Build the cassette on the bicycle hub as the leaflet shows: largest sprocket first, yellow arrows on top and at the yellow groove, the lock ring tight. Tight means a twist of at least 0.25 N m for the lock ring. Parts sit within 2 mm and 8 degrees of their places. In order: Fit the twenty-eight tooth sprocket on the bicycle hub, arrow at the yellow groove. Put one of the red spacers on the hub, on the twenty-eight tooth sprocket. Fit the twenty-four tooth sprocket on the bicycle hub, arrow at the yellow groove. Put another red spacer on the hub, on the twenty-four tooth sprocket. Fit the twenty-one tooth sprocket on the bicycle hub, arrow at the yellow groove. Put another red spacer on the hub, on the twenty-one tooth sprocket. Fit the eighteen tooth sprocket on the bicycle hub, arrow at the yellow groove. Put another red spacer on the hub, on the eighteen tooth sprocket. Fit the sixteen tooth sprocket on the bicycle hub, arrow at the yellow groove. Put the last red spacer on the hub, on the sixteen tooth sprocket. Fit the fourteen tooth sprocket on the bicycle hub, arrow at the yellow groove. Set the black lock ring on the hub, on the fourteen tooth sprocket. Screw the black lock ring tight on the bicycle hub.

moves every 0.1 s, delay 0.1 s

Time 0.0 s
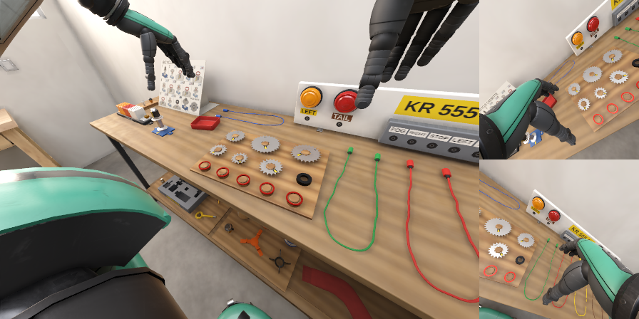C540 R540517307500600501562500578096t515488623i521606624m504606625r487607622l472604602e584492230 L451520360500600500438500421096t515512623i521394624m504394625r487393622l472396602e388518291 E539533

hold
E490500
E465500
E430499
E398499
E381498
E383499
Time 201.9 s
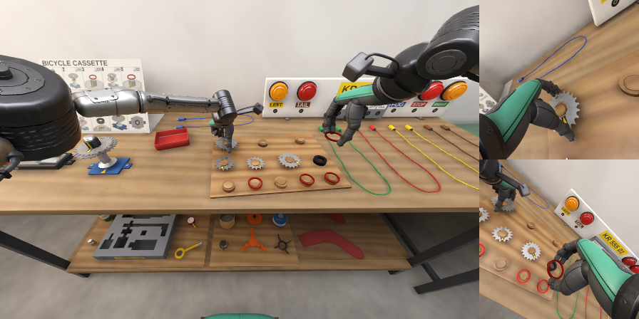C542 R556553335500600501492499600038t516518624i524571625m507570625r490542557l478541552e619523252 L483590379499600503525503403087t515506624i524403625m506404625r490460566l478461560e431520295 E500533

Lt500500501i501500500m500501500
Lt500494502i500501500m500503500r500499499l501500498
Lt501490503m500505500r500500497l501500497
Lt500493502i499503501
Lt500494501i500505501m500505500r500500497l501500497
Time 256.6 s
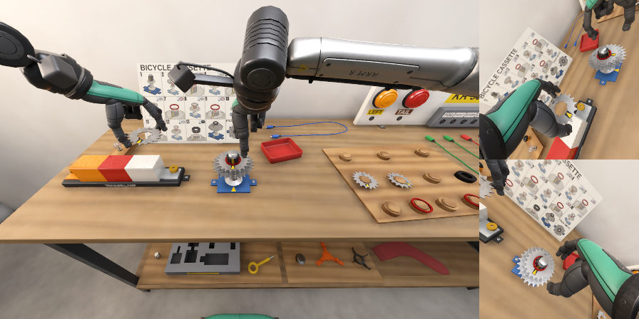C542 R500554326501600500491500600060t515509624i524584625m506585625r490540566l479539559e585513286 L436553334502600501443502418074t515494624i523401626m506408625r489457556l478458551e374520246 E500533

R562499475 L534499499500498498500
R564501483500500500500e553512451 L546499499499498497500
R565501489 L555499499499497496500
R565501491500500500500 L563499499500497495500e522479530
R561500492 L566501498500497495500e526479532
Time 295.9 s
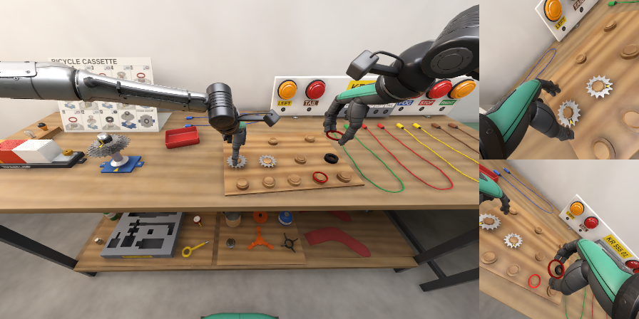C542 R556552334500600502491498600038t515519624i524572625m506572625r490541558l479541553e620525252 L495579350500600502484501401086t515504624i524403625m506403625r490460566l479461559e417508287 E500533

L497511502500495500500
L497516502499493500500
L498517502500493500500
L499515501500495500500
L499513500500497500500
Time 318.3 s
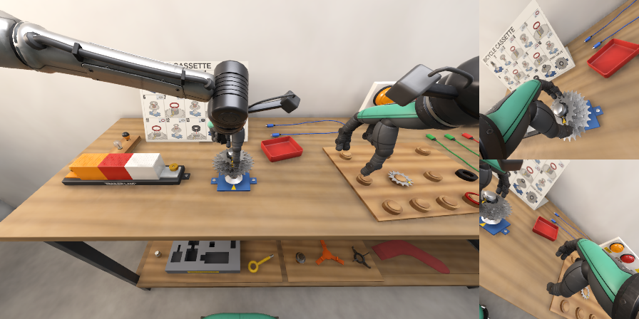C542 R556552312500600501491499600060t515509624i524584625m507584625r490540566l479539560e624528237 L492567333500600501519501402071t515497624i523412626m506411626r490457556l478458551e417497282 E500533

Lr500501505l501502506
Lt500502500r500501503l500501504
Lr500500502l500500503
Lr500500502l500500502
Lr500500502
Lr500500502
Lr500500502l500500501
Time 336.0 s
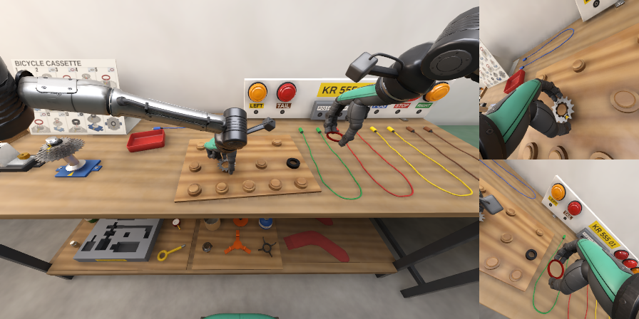C542 R557552334500600502492498600038t515519625i524572625m507572626r490541558l478541552e620526252 L485589346500600501546501411055t515490624i524419625m506420625r490459558l479460553e423511291 E500533

L500488499e498493497
L499482499
L498477498500501500500r499498499l500499499
L493471496500506500500
L486467493500512500500
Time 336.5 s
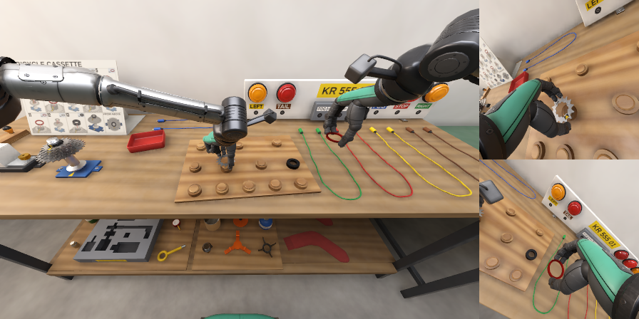C542 R557553334500600502492498600038t515519625i524572625m507572626r490541558l478541552e620526252 L485582346500600501546501411055t515489624i524419625m506419626r490458556l478459551e422507289 E500533

L475463488500519500500
L465461484500524500500e444490464
L454463483500527500500e438498455
L448469485499529500500
L444476489499529500500
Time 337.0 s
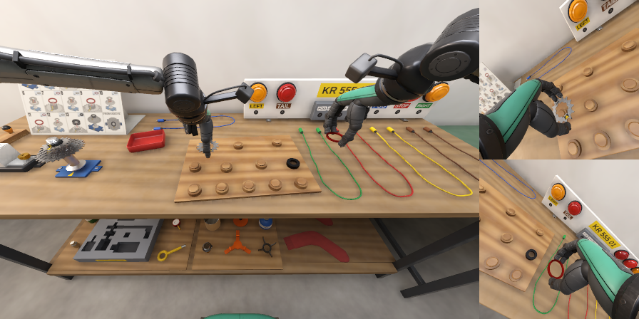C542 R557553334500600502492498600038t515519625i524572625m507572626r490541558l478541552e620526252 L471564340500600502514501401055t515489624i524419625m506419626r490457556l478458551e399502274 E500533

L443481492500528500500
L447486494500525501500
L454488496500522501500
L464491497499517501500
L474494498499513500500
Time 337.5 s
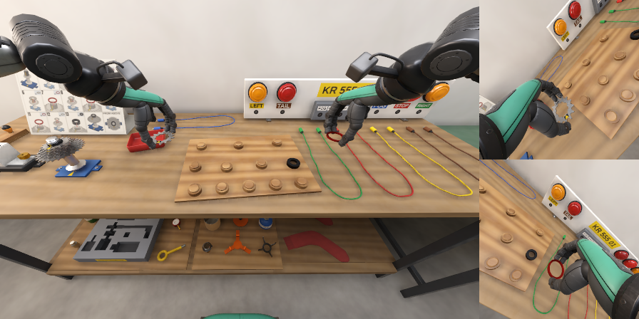C542 R557552334500600502492498600038t515519625i524572625m507572626r490541558l478541552e620526252 L444554335501600502469502405055t515489624i524419625m506419626r490457556l478458551e377516251 E500533

L486497499500507500500
hold
L499499500
hold
hold
B500504500
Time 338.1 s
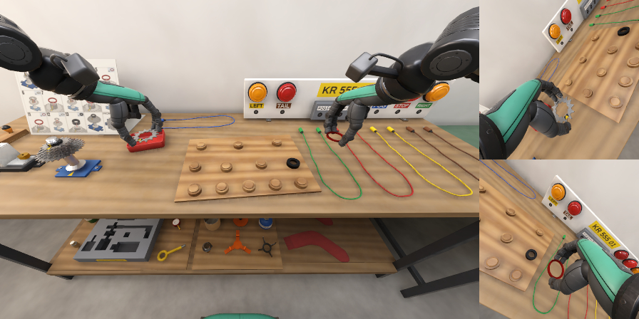C542 R557552334500600502492498600038t515519625i524572625m507572626r490541558l478541552e620526252 L437553335501600501458502409055t515489624i524419625m506419626r490457556l478458551e374519247 E500533

B501510500
Rt502508499m499496499r500501499 B502518500
B503525500
B503533500
B504540500
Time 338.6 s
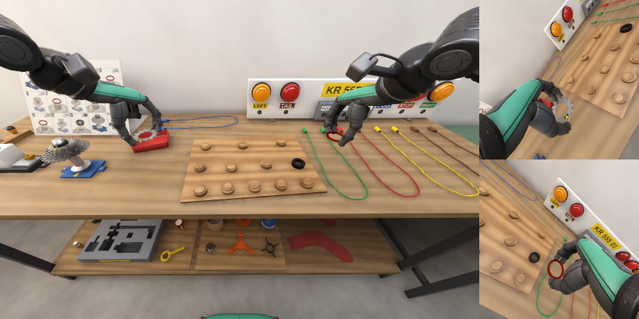C542 R557553334500600502492498600038t516519625i524572625m506571626r490542557l478541552e619526252 L437552335501600501458502409055t515489624i524419625m506419626r490457556l478458551e373519247 E500533

L499500499500501500500 B505546500
B506551500
Rt499508499 B506557500
B506561500
L498500500 B506565501
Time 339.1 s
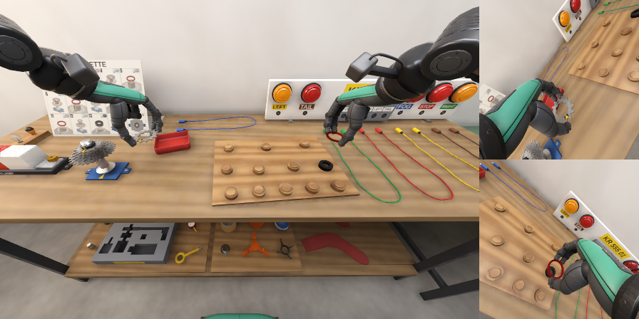C542 R557553334500600502492498600038t516519625i524572625m506571626r490542557l478541552e619526252 L437553334501600501457501410055t515489624i524419625m506419626r490457556l478458551e373519247 E500533

B507568501
B507570500
B508571500
B508572500
B508572501
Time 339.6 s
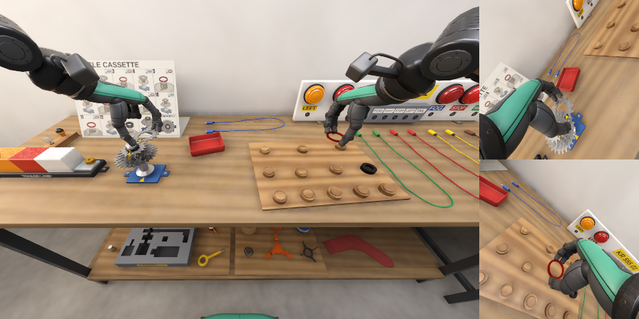C542 R557552334500600502492498600038t515519625i524572625m506571626r490542557l478541552e620526252 L437553334501600501457502410055t515489624i524419625m506419626r490457556l478458551e374519247 E500533

B507570500
B507567500
B507565500
B506561501
B505557500
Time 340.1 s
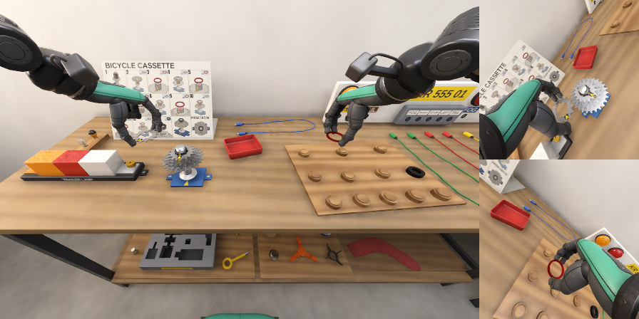C542 R557552334500600502492498600038t515519625i524572625m506571626r490542557l478541552e620526252 L437553334501600501457502410055t515489624i524419625m506419626r490457556l478458551e374519247 E500533

B505552500
B505547500
B504540501
B504533500
B503526500
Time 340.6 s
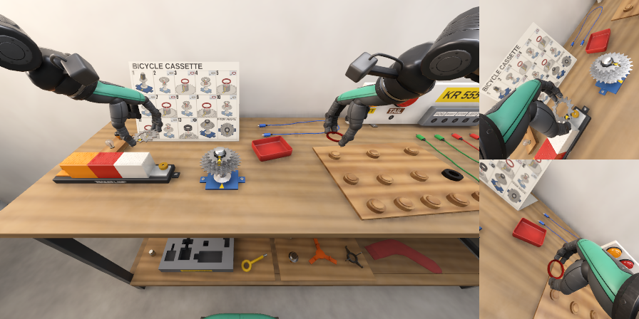C542 R557552334500600502492498600038t515519625i524572625m506571626r490542557l478541552e621526252 L437553334501600501457502410055t515489624i524419625m506419626r490457556l478458551e375519247 E500533

B502518500
B501510500
hold
hold
hold
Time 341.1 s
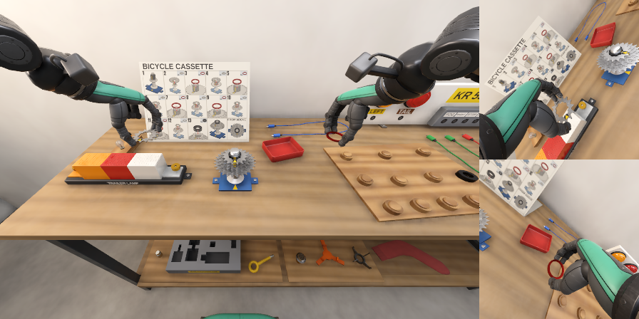C542 R557552334500600502492498600038t515519625i524572625m506571626r490542557l478541552e620526252 L437553334501600501457502410055t515489624i524419625m506419626r490457556l478458551e374519247 E500533

hold
hold
R487499500
R476499500
R462498500
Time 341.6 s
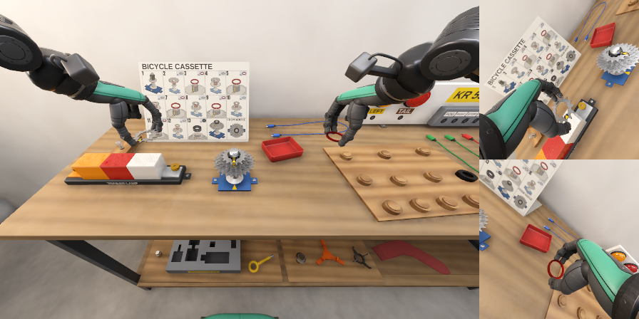C542 R556552334500600502492498600038t515519625i524572625m506571626r490542557l478541552e620525253 L437553334501600501457502410055t515489624i524419625m506419626r490457556l478458551e374519247 E500533

R453498500t499508498m501497499
R443497500
R438497500e467484541
R434497499
R435499499
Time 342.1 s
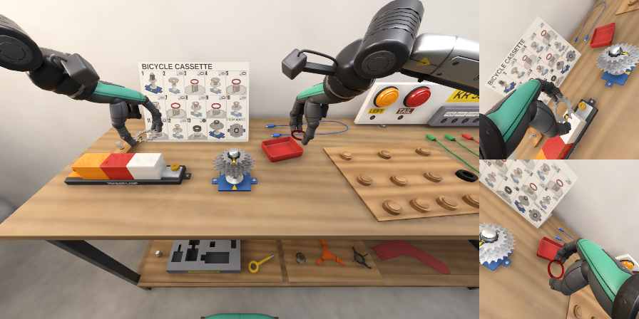C542 R531551334500600502492498600038t514519624i524572625m507572626r490542557l478541552e608520270 L437553334501600501457502410055t515489624i524419625m506419626r490457556l478458551e374519247 E500533

R436502499
R440505499 Lt499491500i500505500
R448509498t501508499
R459513498
R475516498
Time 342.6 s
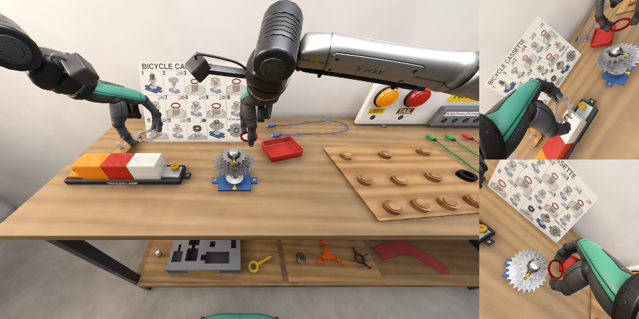C542 R500553333500600501492499600038t514519624i524572625m507572626r490542557l478541552e585515287 L437553334501600501457502410055t514489624i524419625m506419626r490457556l478458551e374519247 E500533

R490517499
R499511500
R501504500t502508499
Lt502491500
hold
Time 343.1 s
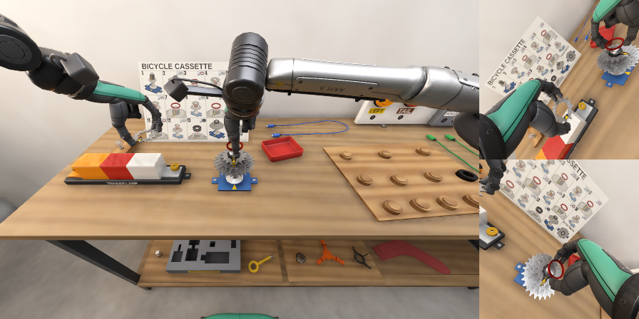C542 R493559333500600502492498600038t514519624i524572625m507572626r490542557l478541552e580517290 L437553334501600501457502410055t514489625i524420625m506419626r490457556l478458551e374519247 E500533

hold
hold
hold
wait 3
R501500500
hold
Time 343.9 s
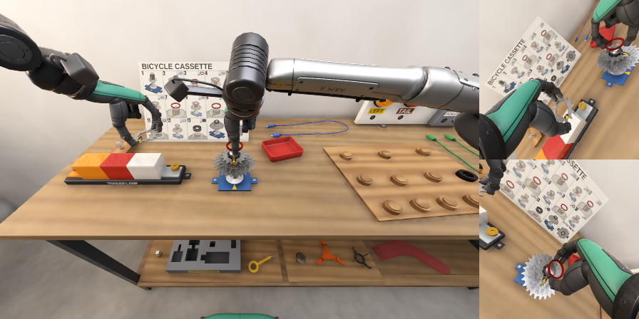C542 R493559333500600502492498600038t515519624i524572625m507572626r490542557l478541552e580517290 L437553334501600501457502410055t515490625i524420625m506420626r490457556l478458551e374519247 E500533

hold
hold
R498503499
R497506498
R497509498
R499509499
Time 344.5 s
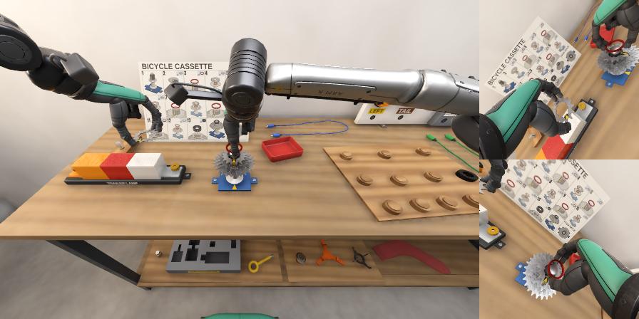C542 R492561333500600502492498600038t515519624i524572625m507572626r490542557l478541552e580518290 L437553334501600501457502410055t515490625i524420625m506420626r490457556l478458551e374519247 E500533

R500508499
R501506500
R500503500
R500502500
R500501500
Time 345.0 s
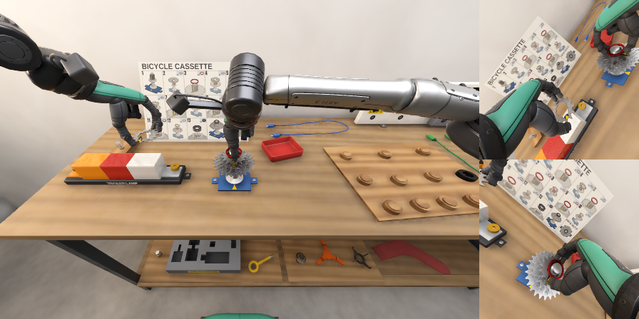C542 R492564332500600502492498600038t515519624i524572625m507572626r490542557l478541552e580519290 L437553334501600501457502410055t515490625i524420625m506420626r490457556l478458551e374519247 E500533

R501501500
hold
R500501500
R500501500
R501501500
hold
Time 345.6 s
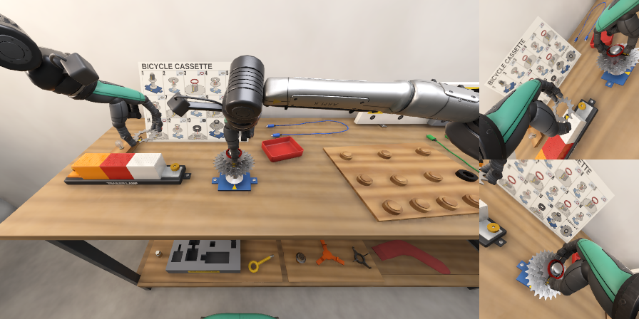C542 R492565333500600502492498600038t515519624i524572625m507572626r490542557l478541552e580520290 L437553334501600501457502410055t515490625i524420625m506420626r490457556l478458551e374519247 E500533

R500501500
hold
R500501499
hold
R500502500
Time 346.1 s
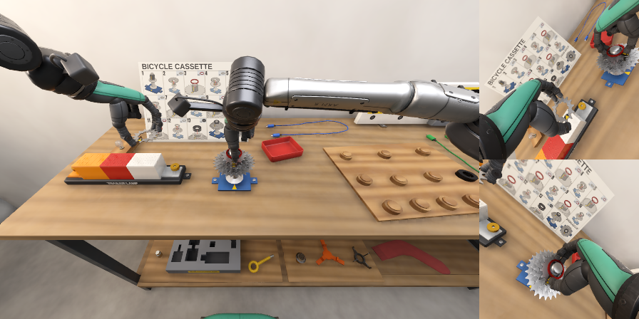C542 R493565333500600502492498600038t515519624i524572625m507572625r490542557l478541552e580520290 L437553334501600501457502410055t515490625i524420625m506420626r490457556l478458551e374519247 E500533

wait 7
Rt500504500i500498500m500498500
Rt500501500i500499500m500499500
Rt500499500i500501500m500501500
Rt500498500i500502500m500502500
R500502499t500498500i500503500m500503500
Rt500497500i500503500m500504500
Rt500491500i500511500m500512500r500499502l500499502
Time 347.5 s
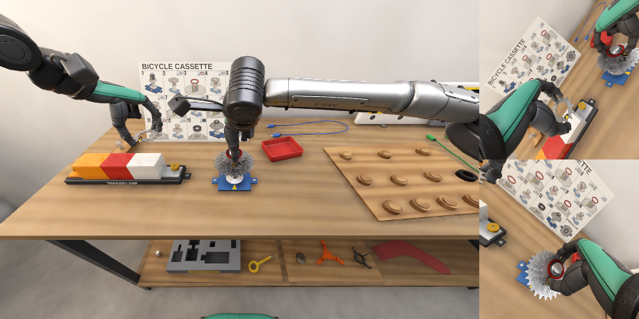C542 R492565333500600502492498600041t515517624i524574625m507573625r490542557l478541552e580520290 L437553334501600501457502410055t515490625i524420625m506420626r490457556l478458551e374519247 E500533

Rt500487500i499514500m500514500r500499504
Ri499514499m500513499l501497504
Rt500495500i499505499m499509499
Rt500502500i500498500m499500500r500498503l501498503
Rt500504501m500496501r500498503l500500502
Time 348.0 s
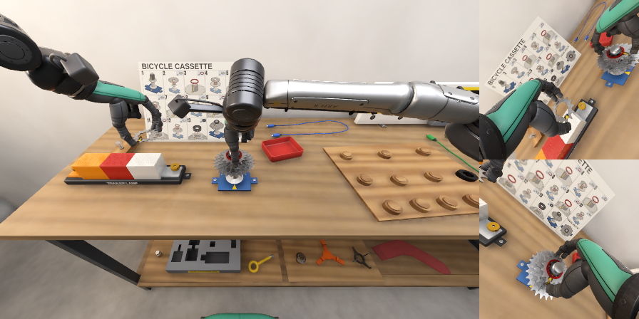C542 R493566332500600502492498600069t515505624i523589625m507589625r490541561l479539556e580520290 L437553334501600501457502410055t515490625i524420625m506420626r490457556l478458551e374519247 E500533

Rr500499503
Rt500502500l500500501
Rr500501502l501500501
Rl501500501
Rt500504500i500497500m500497500l500501501
Rt500509500i500494500m500494499r500501498l500501499
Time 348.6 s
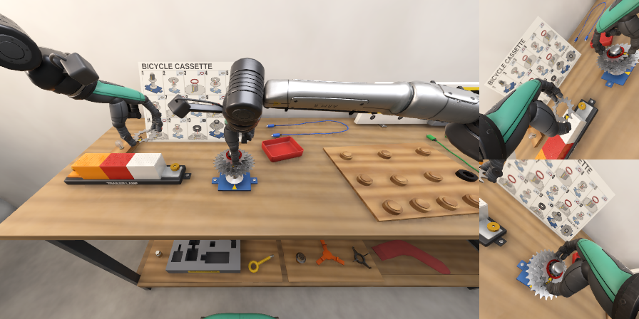C542 R492566333500600502492498600061t515509624i524585625m506585626r490540565l479538559e580520290 L437553334501600501457502410055t515490625i524420625m506420626r490457556l478458551e374519247 E500533

Rt500509500m500495499r500500497l501500497
Rt500506500i500498500m500498500r500500497l501501497
Rt500502500i500498500m500497500r500500497
Rt500500499r500500497l500501498
Rt500499500i500499500m500498500r500501498
R500496500t500498500r500501500
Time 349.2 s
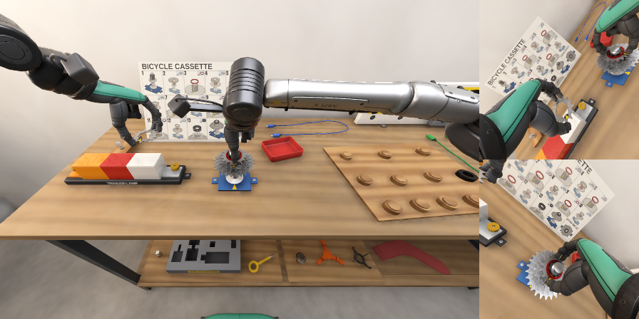C542 R492566333500600502492498600050t515515624i524579625m506581625r490540561l479540555e580520290 L437553334501600501457502410055t515490625i524420625m506420626r490457556l478458551e374519247 E500533

R500487500t500498500i500501500m500499500l500500501
R502476498t500497500i500505500m500503500r500500502l500500502
R507468494t500496500r500499505l500499504
R519471486i500504500m500504500l500499504
R535482475500501499500r500500502
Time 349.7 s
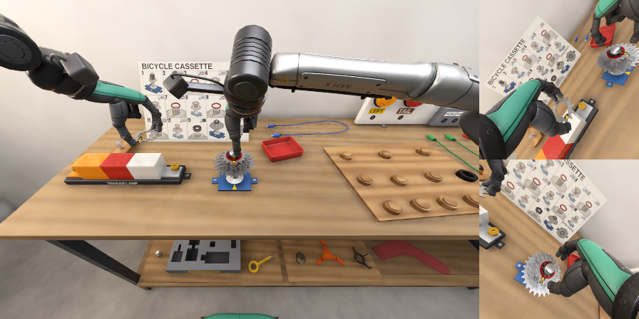C542 R494556331500600502492498600057t515511624i524583625m506583625r490540564l479539558e581517289 L437553334501600501457502410055t515490625i524420625m506420626r490457556l478458551e374519247 E500533

R549493469r500500501 L506499499
R556497469499502500500t500499500 L516499499500498500500
R560499475499502500500e552507459 L528498499500497501500
R563500483499503500500e550510452 L538498500499496501500
R564500489e546514447 L546497500499495501500
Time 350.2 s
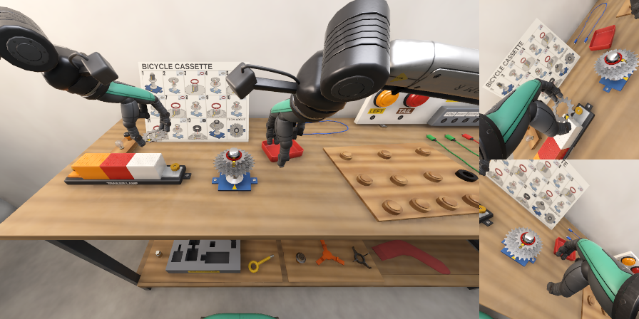C542 R520553318500600502494498600060t515509624i524584625m506585625r490540566l478539559e602517275 L444552334500600501460501409055t515490625i524420625m506420626r490457556l478458551e376517250 E500533

R564500491499502500500e540517444 L553497499500493501500
R560500492499502499500e532516445 L558497498500493501500
R553500492499502499500 L560498498499493501500
R543500494500502499500 L558501499499493500500e542475533
R533500496500502500500 L555505499499493500500e544479530
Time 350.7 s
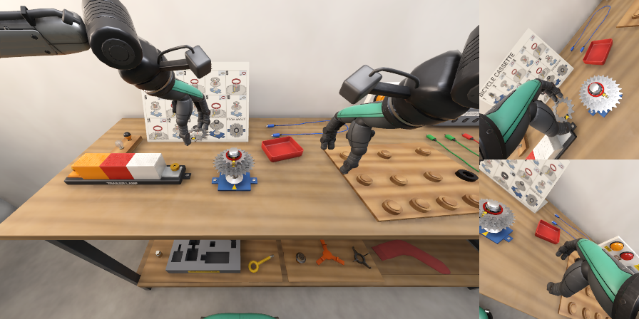C542 R550553314500600501498499600060t515509624i524584625m506585625r490540566l478539559e621525248 L472551334498600499470499405055t515490625i524420625m506420626r490457556l478458551e389505266 E500533

R522500497 L548508499500495500500e540485525
L540512498500497500500e534493521
L527514499e522498514
L513517499e511503509
L503513500e504503504
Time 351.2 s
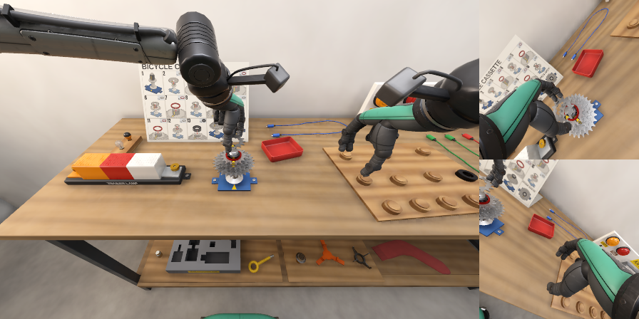C542 R558553313500600501500499600060t515509624i524584625m506585625r490540566l478539559e624528238 L493557334498600498476498403055t515490625i524420625m506420626r490457556l478458551e408499278 E500533

hold
L499502500
R501499500
hold
hold
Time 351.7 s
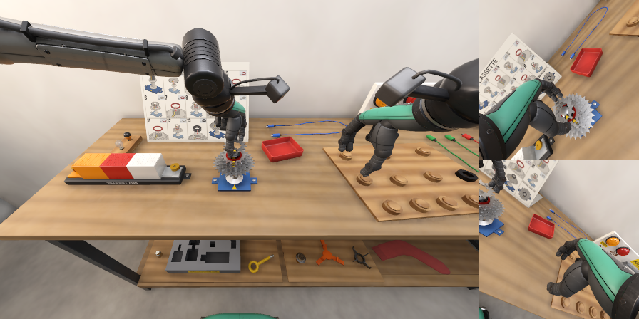C542 R558553313500600501500499600060t515509624i524584625m506585625r490540566l478539559e624528238 L493560334498600498476498403055t515490625i524420625m506420626r490457556l478458551e409499279 E500533

hold
L498504500502499499500
L497508500503498497500
L497510499
L498510499
L499508500
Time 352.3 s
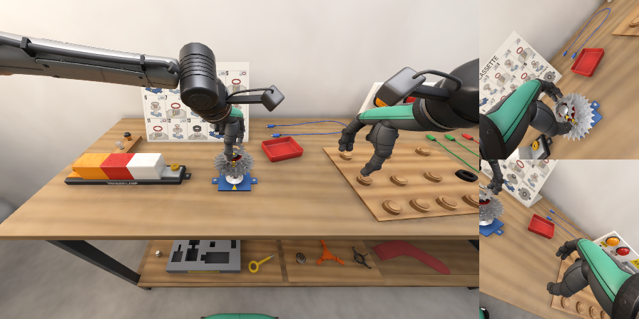C542 R558553313500600501500499600060t515509624i524584625m506585625r490540566l478539559e624528238 L492563334501600501478501402055t515490625i524420625m506420626r490457556l478458551e407501279 E500533

L500507500
L501505500
L502504499
L501502500500499500500
L500501501
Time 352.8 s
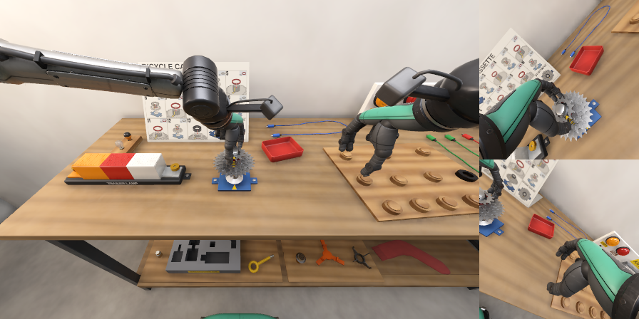C542 R558553313500600501500499600060t515509624i524584625m506585625r490540566l478539559e624528238 L493566334501600501478501402055t515490625i524420625m506420626r490457556l478458551e407502280 E500533

L499501501500500500500
L499500500500502500500
hold
L499500499
L499500499501499500500
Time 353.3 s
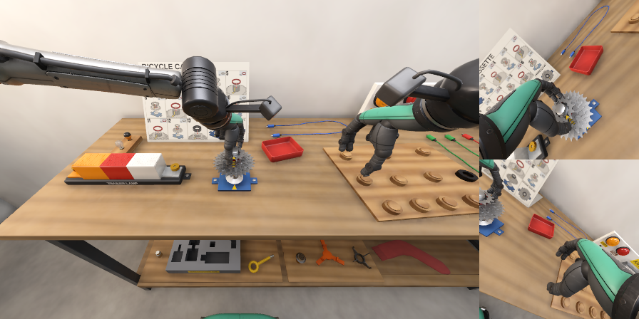C542 R558553313500600501500499600060t515509624i524584625m506585625r490540566l478539559e624528238 L492566334501600501477501403055t515490625i524420625m506420626r490457556l478458551e407502280 E500533

L500500499501497500500
L501500499500498500500
L501500499499501500500
L501500500
L500500500
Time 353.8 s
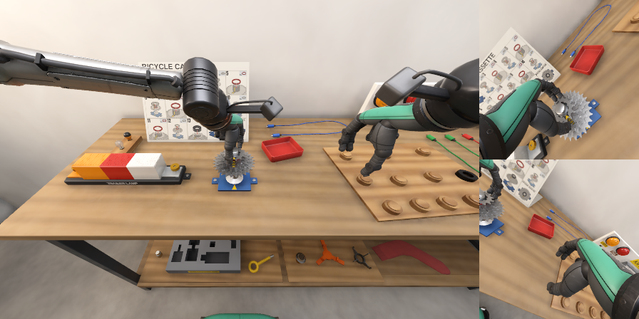C542 R558553313500600501500499600060t515509624i524584625m506585625r490540566l478539559e624528238 L492566334501600501478501402055t515490625i524420626m506419626r490457556l478458551e407502280 E500533

hold
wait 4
Lt501495500i499502500m500502500
Lt499500500i500501500m500501500
Lt500501500i500499500m500499500
Lt500502500i500498500m500498500
